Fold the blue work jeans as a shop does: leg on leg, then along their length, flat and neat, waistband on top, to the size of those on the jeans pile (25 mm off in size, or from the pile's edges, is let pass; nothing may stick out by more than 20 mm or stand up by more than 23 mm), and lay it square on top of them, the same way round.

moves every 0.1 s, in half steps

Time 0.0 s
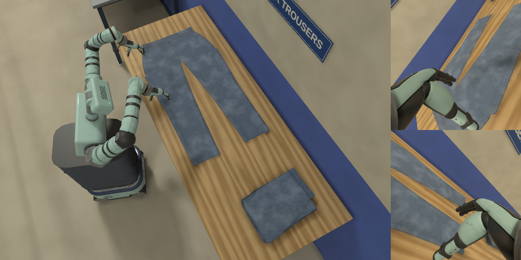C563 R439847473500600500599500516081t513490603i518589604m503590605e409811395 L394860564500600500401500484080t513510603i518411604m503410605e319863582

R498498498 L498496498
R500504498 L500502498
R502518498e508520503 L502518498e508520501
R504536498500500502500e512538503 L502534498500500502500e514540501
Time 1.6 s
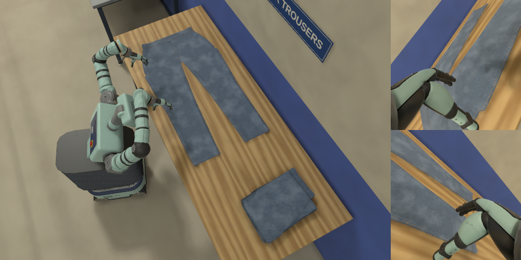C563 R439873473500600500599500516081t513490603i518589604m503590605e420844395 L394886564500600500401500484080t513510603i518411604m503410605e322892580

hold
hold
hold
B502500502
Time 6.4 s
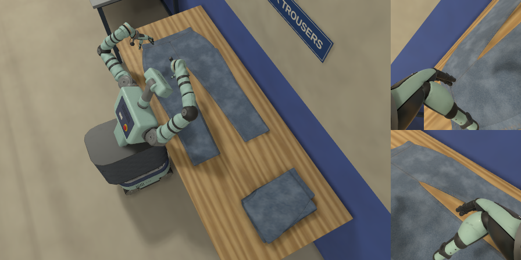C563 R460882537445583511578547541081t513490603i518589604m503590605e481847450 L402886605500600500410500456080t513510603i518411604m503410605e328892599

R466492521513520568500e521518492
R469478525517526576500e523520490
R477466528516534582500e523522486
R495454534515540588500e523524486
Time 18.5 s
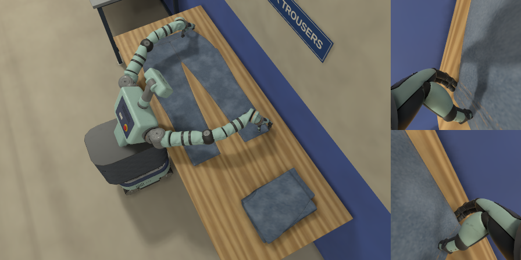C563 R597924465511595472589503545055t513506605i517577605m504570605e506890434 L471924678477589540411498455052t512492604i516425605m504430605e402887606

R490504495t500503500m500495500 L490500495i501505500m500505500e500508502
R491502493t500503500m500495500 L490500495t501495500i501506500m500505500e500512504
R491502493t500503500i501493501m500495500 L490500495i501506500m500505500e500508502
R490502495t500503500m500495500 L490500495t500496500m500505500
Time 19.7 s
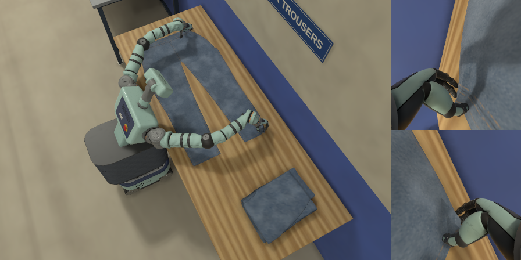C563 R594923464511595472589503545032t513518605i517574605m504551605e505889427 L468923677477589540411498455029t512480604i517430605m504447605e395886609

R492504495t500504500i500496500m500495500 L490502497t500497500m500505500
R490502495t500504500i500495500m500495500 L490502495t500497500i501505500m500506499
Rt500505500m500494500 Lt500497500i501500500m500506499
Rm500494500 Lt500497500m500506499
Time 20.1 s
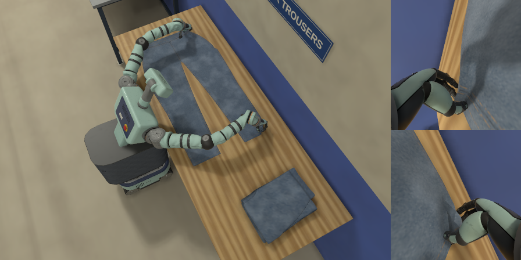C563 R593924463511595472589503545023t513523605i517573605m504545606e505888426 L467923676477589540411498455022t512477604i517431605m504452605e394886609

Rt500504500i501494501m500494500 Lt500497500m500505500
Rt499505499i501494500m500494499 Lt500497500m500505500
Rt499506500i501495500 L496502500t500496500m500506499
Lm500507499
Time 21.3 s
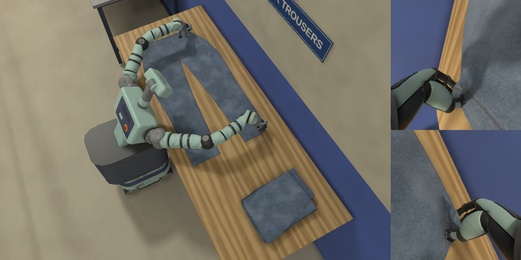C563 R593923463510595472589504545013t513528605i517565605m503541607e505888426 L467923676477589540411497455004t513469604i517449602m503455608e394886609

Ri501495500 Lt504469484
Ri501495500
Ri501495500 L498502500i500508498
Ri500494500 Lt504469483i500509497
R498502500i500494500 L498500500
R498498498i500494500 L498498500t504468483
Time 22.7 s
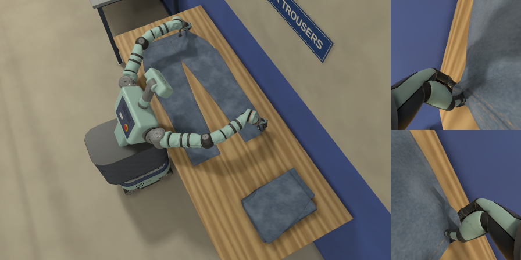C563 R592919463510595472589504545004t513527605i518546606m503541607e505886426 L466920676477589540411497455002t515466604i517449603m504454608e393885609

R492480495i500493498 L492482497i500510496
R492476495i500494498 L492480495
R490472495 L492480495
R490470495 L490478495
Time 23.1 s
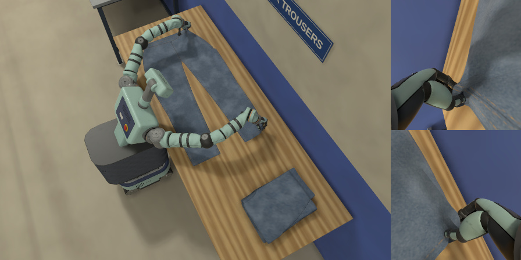C563 R591915462510595472589504545003t514526606i518543605m503540607e504884426 L466916675477589540411497455001t515466604i517449603m504455608e393884609

R490468495 L490474495
R488464495 L490474495
R489464493t499506499i499499500 L488474495
R491476493t500518494i498492496m501493496 L490482495
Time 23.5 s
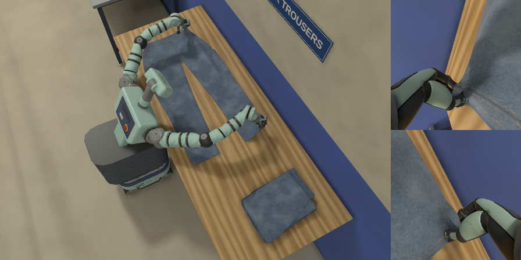C563 R590907462510595472589504545003t514526606i518543606m503540606e503881426 L464911675477589540411497455001t515466604i517449603m504455608e391882609

Rt502530488i498483492m501489494
Rt503536481i498478488m501486492
hold
hold
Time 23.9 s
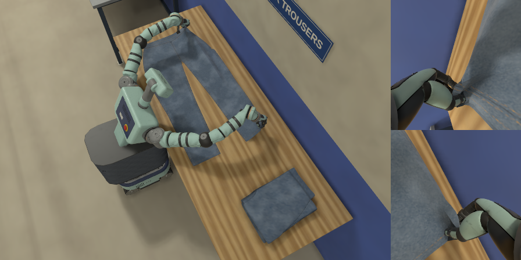C563 R589907461510595472589504545000t514528605i517542605m503540606e503881425 L464910674477589540411497455001t515466604i517449603m504455608e391882608

Rt503536481i498478488
hold
hold
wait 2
R494492495 L492492497
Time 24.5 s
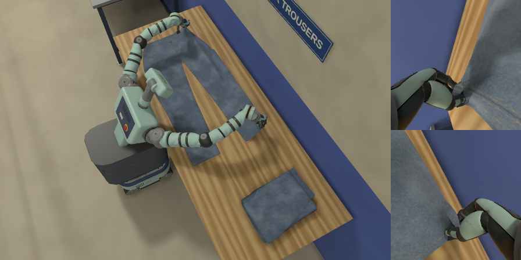C563 R589906461510595472589504545000t515528605i518542605m503540607e503881425 L464910674477589540411497455001t515466604i517449603m504455608e391882608

R489482493502500498500 L490488497498500498500
R485476490 L486486495498500496500
R485476490502500498500 L485484492498498496500
R483474490504500498500 L485484492496498496500
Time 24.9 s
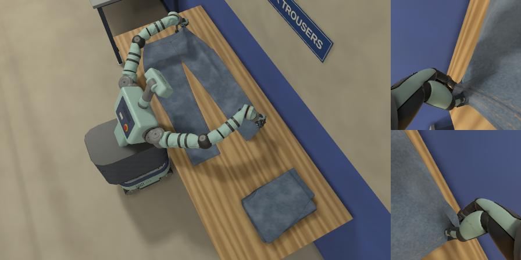C563 R587902460511596474589502545000t515528605i518542605m503540607e502879422 L462908673479590539411499455001t516466604i517448603m504455608e388881609

R481472490504500498500 L484482494496500496500
R479470490504500498500 L485482492498500496500
R477468488504500498500 L483482490496500496500
R477468488504500498500 L481480490497500494500
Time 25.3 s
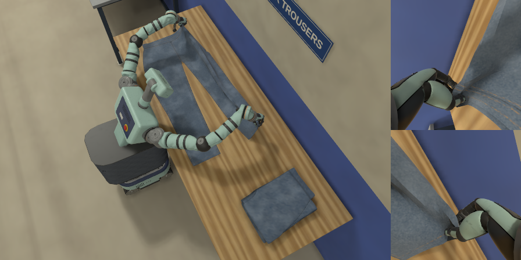C563 R582896458513596477589499545000t515528605i518542605m503540607e500877418 L459905672482591537411501455001t516465604i517448603m504455608e384880610

R475470487504500498500 L481480490497500494500
R473470487504500498500 L479482490496500496500
R473472485506500499500 L479482490496498496500
R473474485 L479484490497498494500
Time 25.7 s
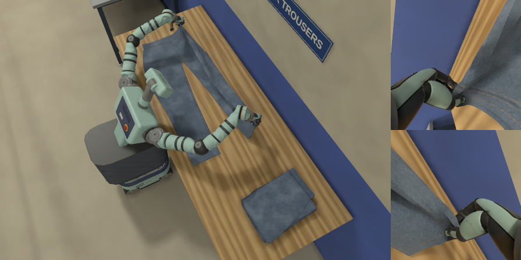C563 R577890456514597480589497545000t515529605i518542605m503540607e497876412 L455901670486593535411503455001t516465604i517448603m504455608e379880610

R471472485504500498500 L479484488497500494500
R469474485506500499500e486492479 L479484490497500494500
R469476485506500499500 L479484490497500494500
R471476485 L479484488496500496500
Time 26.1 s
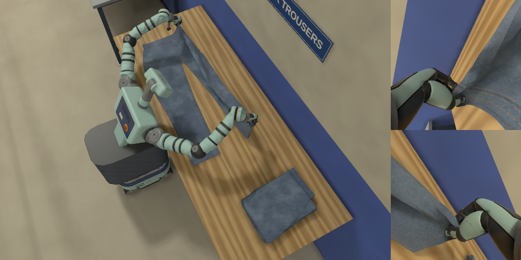C563 R571885453515597484589494545000t515528605i518542605m503540607e493874406 L451899667490594533411506455001t516465604i517448603m504455608e373881611

R471478485504500500500 L479486490496500496500
R473482485506500501500 L481488490496500496500
R473482485506500499500 L481488490497500494500
R473482487 L483486490497500494500
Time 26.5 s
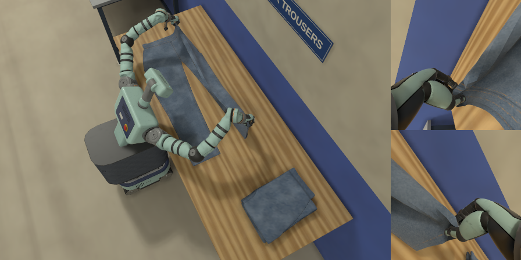C563 R566882450516598487589491545000t515528605i518542605m503540607e490875401 L448897665494595531411509455001t516465604i517448603m504455608e368882611

R475484487504500500500 L483488490
R479488490 L485492492498500498500
R483490490502500500500 L489492493498500498500
R489492493 L492494495498500498500
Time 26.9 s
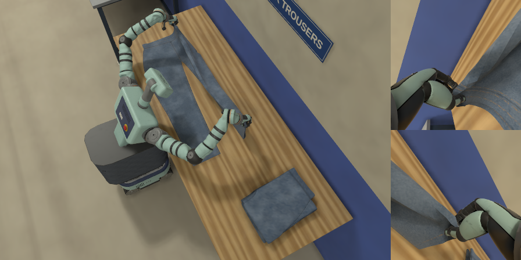C563 R562880449516598489589490545000t515528605i518542605m503540607e488875398 L446896664496595530411510455001t516465604i517448603m504455608e365883611

hold
hold
hold
hold
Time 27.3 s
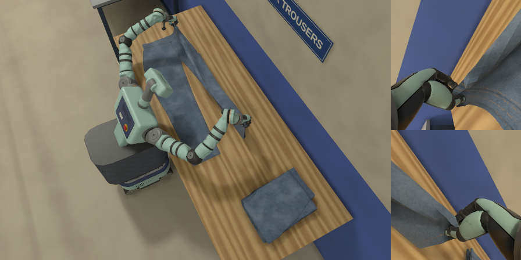C563 R562880449516598489589491545000t515529605i518542605m503540607e488875397 L445896664496596529411510455001t516465604i517448603m504455608e365883611

hold
hold
hold
hold
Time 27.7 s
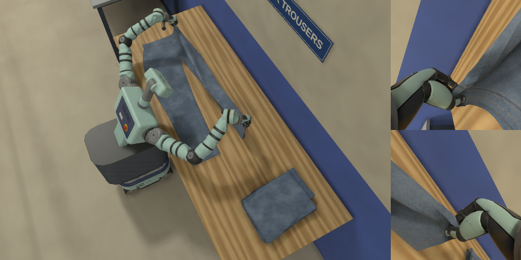C563 R562880449516598489589491545000t515528605i518542605m503540607e488875397 L445896664496596529411510455001t516465604i517448603m504455608e365883611

hold
hold
hold
hold
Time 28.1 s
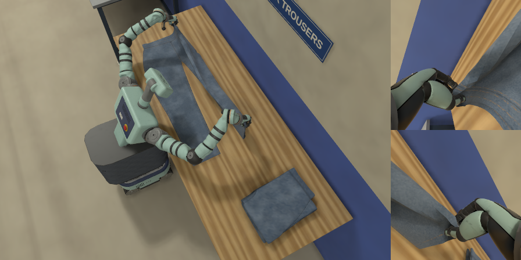C563 R562880449516598489589491545000t515528605i518542605m503540607e488875397 L445896664496596529411510455001t516465604i517448603m504455608e365883611

hold
hold
hold
hold
hold
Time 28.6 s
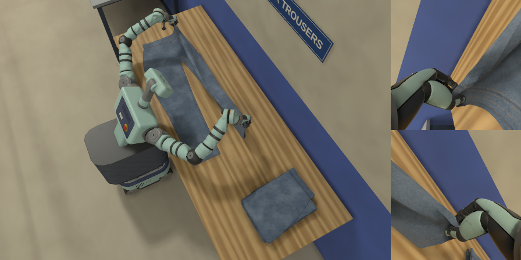C563 R562880449516598489589491545000t515528605i518542605m503540607e488875397 L445896664496596529411510455001t516465604i517448603m504455608e365883611

hold
B498500500
B488500500
B473500500
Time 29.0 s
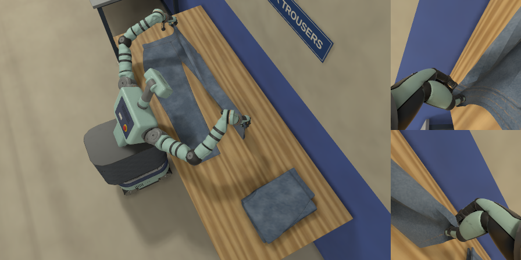C563 R560881448515598488589491545000t515528605i518542605m503540607e486875396 L443897663495596529411509455001t516465604i517448603m504455608e363883610

B460500500
B451500500
B449500500
B454500500
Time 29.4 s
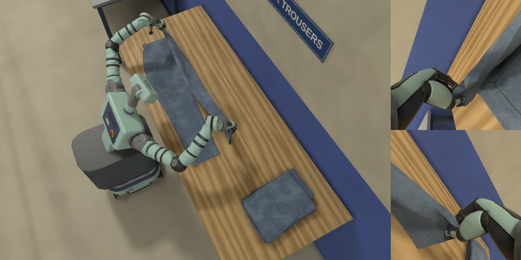C563 R538879437517598489589490545000t515528605i518542605m503540607e468875387 L422895652496595530411511455001t516465604i517448603m504455608e344883601

R506504503500500500500 L506502503 B464500500
B478500500
hold
hold
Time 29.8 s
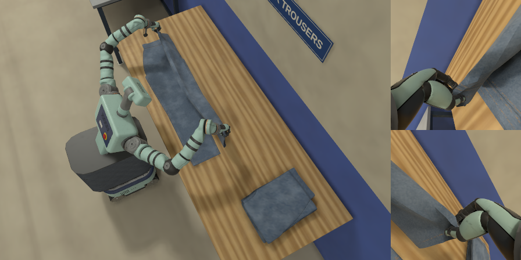C563 R532880434517598489589490545000t515528605i518542605m503540607e459875383 L416896649496596529411510455001t516465604i517448603m504455608e336883597

hold
hold
hold
hold
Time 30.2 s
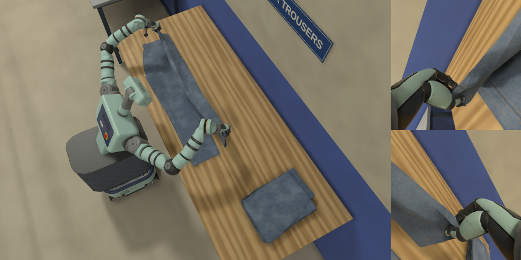C563 R532880434517598489589490545000t515528605i518542605m503540607e459875383 L416895649496595529411510455001t516465604i517448603m504455608e336883597

hold
hold
hold
hold
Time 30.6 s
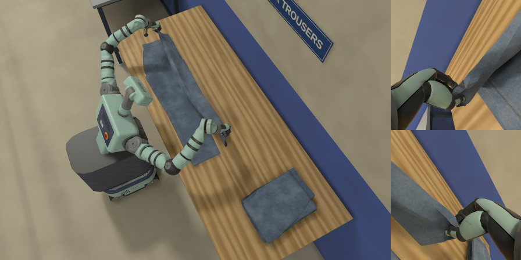C563 R532880434516598489589490545000t515528605i518542605m503540607e459875383 L416896650496596529411510455001t516465604i517448603m504455608e336883597

R496496498 L496496498
hold
hold
hold
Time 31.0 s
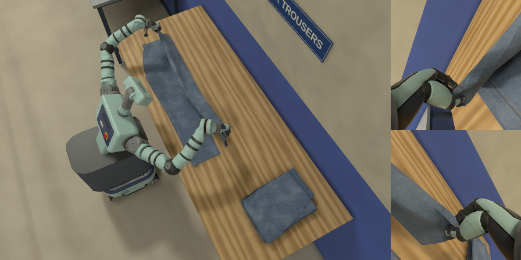C563 R532880434517598489589490545000t515528605i518542605m503540607e459875383 L416896649496596529411510455001t516465604i517448603m504455608e336883597

hold
hold
R498496498
hold
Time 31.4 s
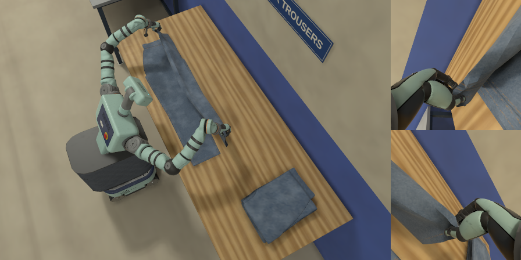C563 R532880434517598489589490545000t515528605i518542605m503540607e459875383 L416896649496596529411510455001t516465604i517448603m504455608e336883597

hold
hold
hold
hold
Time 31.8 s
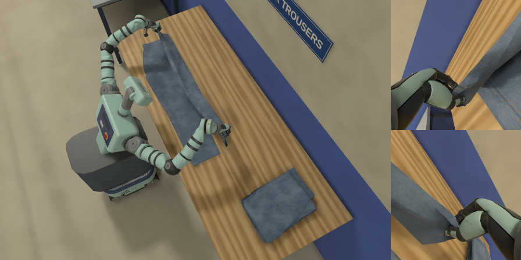C563 R532880434517598489589490545000t515528605i518542605m503540607e459875383 L416896649496596529411510455001t516465604i517448603m504455608e336883597

hold
hold
hold
hold
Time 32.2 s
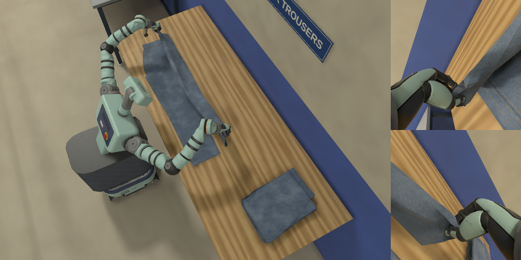C563 R532880434517598489589490545000t515528605i518542605m503540607e459875383 L416896649496596529411510455001t516465604i517448603m504455608e336883597

hold
hold
hold
hold
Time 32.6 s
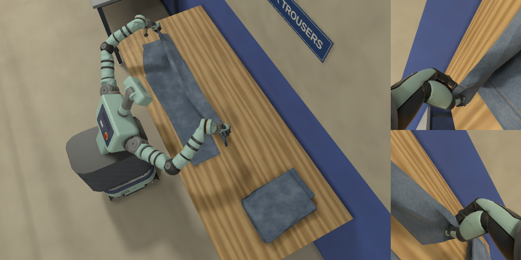C563 R532880434517598489589490545000t515528605i518542605m503540607e459875383 L416896649496596529411510455001t516465604i517448603m504455608e336883597

hold
hold
hold
hold
hold
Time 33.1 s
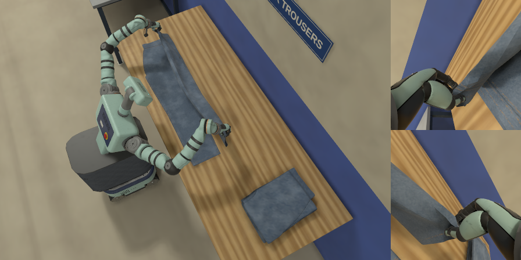C563 R532880434517598489589490545000t515528605i518542605m503540607e459875383 L416896649496596529411510455001t516465604i517448603m504455608e336883597

R494502495502500498500 L494496497500500496500
R489506493505500494500 L492498495501500492500
R487508491507500493500 L488500495501500490500
R487510491507498493500 L489500493501502490500
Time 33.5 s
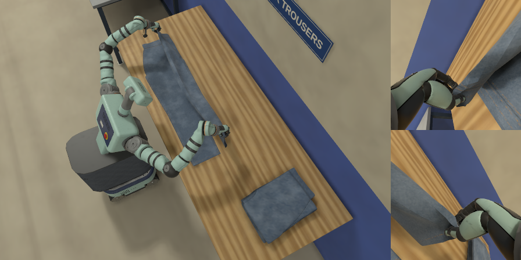C563 R531882433520598492588486545000t515528605i518542605m503540607e457877379 L415896649500595530412514455001t516465604i517448603m504455608e332885597

R485514490509498491500 L488502495501502488500
R485514490509500491500 L486502497501500486500
R483514488509500491500 L484504494501500486500
R481516488509498489500 L485504492502502484500
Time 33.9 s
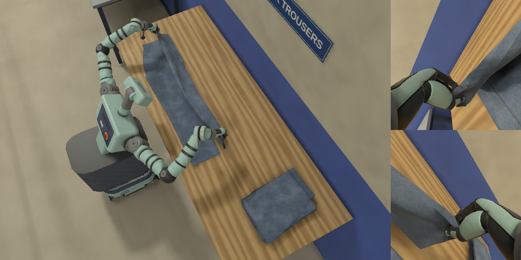C563 R528886432527596498587477544000t515529605i518542605m503540607e452881372 L413898648510594531413523456001t516465604i517448603m504455608e326888597

R479516488511498489500 L485504492502502484500
R477518488511498489500 L484506494502502484500
R477518488511498489500 L484506494500502484500
R477518486511498489500 L484506494500502482500
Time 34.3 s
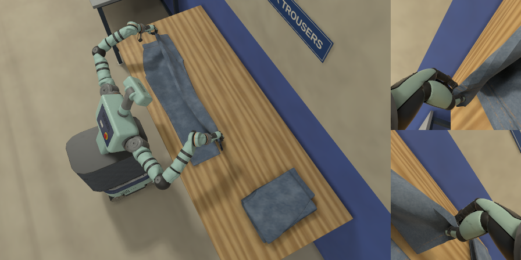C563 R524890430535593505584466543000t515529605i518542605m503539607e444885364 L411900647521592532416534458001t516465603i517448603m504455608e318892595

R477518486511498489500 L484506494502502482500
R477518486511498487500 L484508494502502482500
R477518486511498487500 L485508492502502482500
R475518485511498487500 L485508492502504482500
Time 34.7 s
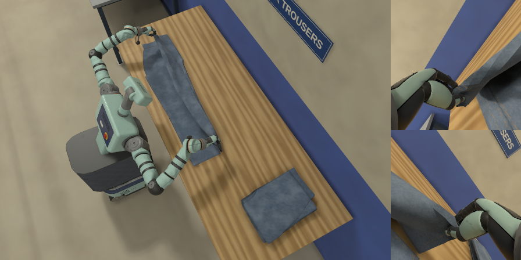C563 R520895427544589513579454541000t515529605i518542605m503539607e435888358 L408902646534588534421546460001t516464603i517447603m504455608e311897593

R475516485511498487500 L484508494502504482500
R475516485511498489500 L484508494502504484500
R475516485509496489500e465522484 L486508495500504484500
R475516485509496489500e465526484 L486510495500504484500e481516490
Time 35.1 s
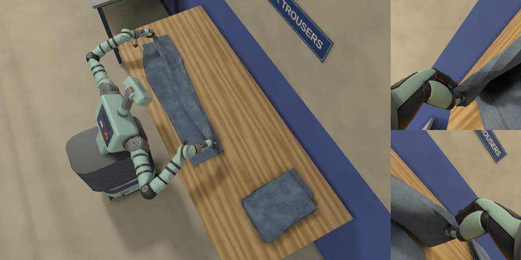C563 R515899425552583521574444538000t515529605i518542605m503539607e426893353 L406905645545583533426556463001t516464603i517447603m504455608e305903591

R477516486511498489500 L486508495502504484500e481516490
R477514486509498489500 L488508495502504484500e483518490
R477512488507498489500 L488508495502504484500e487522493
R479510490509498491500 L490508495501504486500
